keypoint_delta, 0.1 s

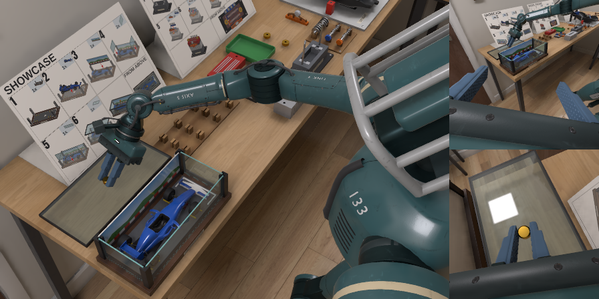R -295 1044 807, -45 76 -48, -73 0 69, 19. L -6 828 228, -26 26 93, 94 30 18, 110. Base. Camera 1109, -1 76 65, 100 1 0

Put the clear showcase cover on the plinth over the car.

R501448500487499512514499485 L500500500 B500500500
